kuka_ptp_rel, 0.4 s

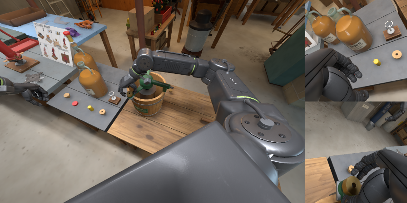R joints 68 45 -71 110 86 -62 -15, 469 -68 273, 0 0 -100, 25 97 0, 37, tips 13 15 104, 20 64 105, 5 64 105, -8 34 55, -18 33 50. L joints 109 58 -114 90 99 -59 5, 561 299 313, -22 8 -97, -88 42 23, 23, tips 13 -21 105, 18 -56 106, 4 -57 106, -11 -57 103, -23 -59 92. Torso joints 754. Base. Camera 118 -30 691, 50 -25 -83, -44 -90 0

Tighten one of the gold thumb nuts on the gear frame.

R: PTP_REL {A1 -0.12, A2 -0.03, A3 -0.03, A4 0.01, A5 -0.14, A6 0.08, A7 0.02}
R: GRIP(32.9)
R: SET_thumb({thumb_x -0.3, thumb_y 3.0, thumb_z 0.5})
R: SET_index({index_x 0.1, index_y -3.7, index_z 0.6})
R: SET_middle({middle_x 0.2, middle_y -3.7, middle_z 0.3})
